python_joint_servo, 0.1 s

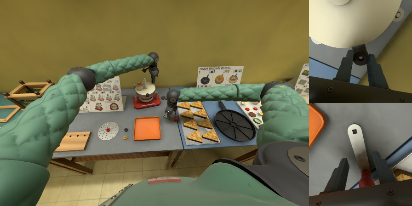R joints 66 59 -93 123 -115 77 22, 586 -262 58, 0 0 -100, 71 -71 0, 45. L joints 82 1 -93 60 -96 82 -24, 901 -202 173, 1 0 -100, 99 10 1, 25. Torso joints 780. Base. Head -14 47. Camera 145 -26 737, 65 -16 -74, -24 -97 0
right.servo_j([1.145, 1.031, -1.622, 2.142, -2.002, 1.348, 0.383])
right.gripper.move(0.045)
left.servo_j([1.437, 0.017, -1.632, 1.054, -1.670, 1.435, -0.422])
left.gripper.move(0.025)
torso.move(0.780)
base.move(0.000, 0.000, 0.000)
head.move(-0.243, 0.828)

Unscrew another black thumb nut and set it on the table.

right.servo_j([1.145, 1.031, -1.622, 2.143, -2.002, 1.349, 0.384])
left.servo_j([1.431, 0.018, -1.623, 1.055, -1.674, 1.449, 0.056])
left.gripper.move(0.000)
